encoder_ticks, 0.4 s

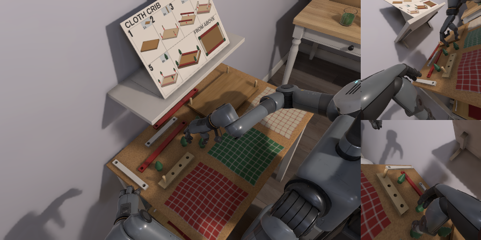R joints 61 24 -60 109 33 -85 60, 532 119 105, 4 2 -100, 90 43 4, 42, tips 17 18 123, 26 76 125, 6 76 125, -13 40 67. L joints 8 43 41 106 80 -99 -35, 483 487 147, 20 -16 -97, -78 57 -26, 96, tips 17 13 122, 29 -106 123, 6 -107 125, -18 -107 121. Torso joints 555. Base. Camera 65 584 1058, 49 -41 -77, -72 -69 -9
2739,2323,1364,3291,2425,1083,2731,42,17,18,123,26,76,125,6,76,125,-13,40,67,2141,2535,2513,3256,2958,921,1646,96,17,13,122,29,-106,123,6,-107,125,-18,-107,121,555,0,0,2048

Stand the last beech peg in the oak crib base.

2835,2159,1320,3092,2432,1147,2728,42,17,18,123,26,75,125,6,76,125,-13,40,67,2142,2535,2514,3256,2959,921,1646,96,17,13,122,29,-106,123,6,-107,125,-18,-107,121,555,0,0,2048
